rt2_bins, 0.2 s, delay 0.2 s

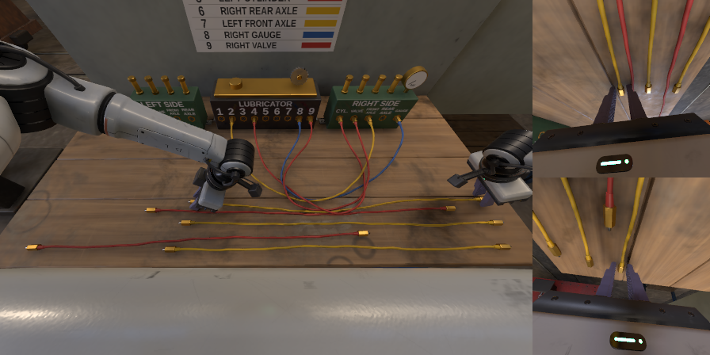R 390 -633 18, 0 -57 -82, 100 0 0, 24. L 378 202 17, 5 57 -82, -100 8 0, 24. Base. Head 0 57. Camera 140 0 515, 54 0 -84, 0 -100 0

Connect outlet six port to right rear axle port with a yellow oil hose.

0 128 128 128 128 128 128 253 128 128 128 128 128 128 254 128 128 128 128 128
